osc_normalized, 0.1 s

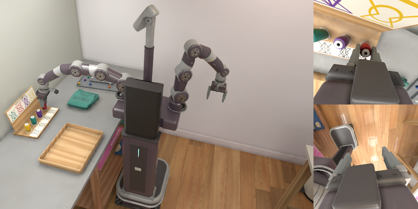R 168 -426 280, 0 0 -100, 0 -100 0, 94. L -41 783 82, -3 20 -98, 99 17 0, 34. Base. Camera -1284 -294 1316, 76 14 -63, 24 -97 7

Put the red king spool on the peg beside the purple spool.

[0.000, 0.000, 0.000, 0.000, 0.000, 0.000, -1.00, -0.002, 0.000, -0.023, 0.000, 0.000, 0.000, 0.39, 0.000, 0.000, 0.000]
